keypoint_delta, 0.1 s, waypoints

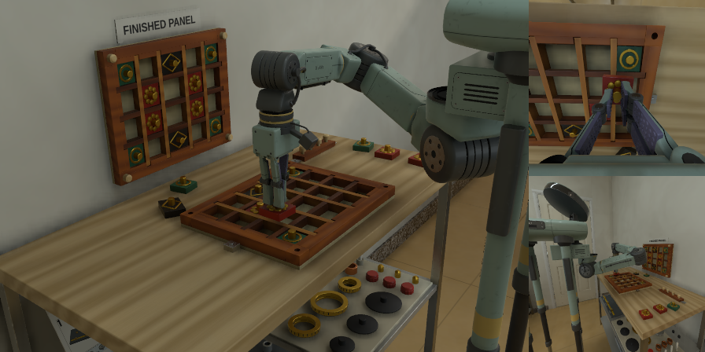R 12 456 1017, -1 100 0, -60 -1 -80, 12. Base. Camera 548, -1 38 93, 100 3 0

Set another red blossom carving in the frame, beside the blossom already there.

R512510530494499491509500511 B500500500
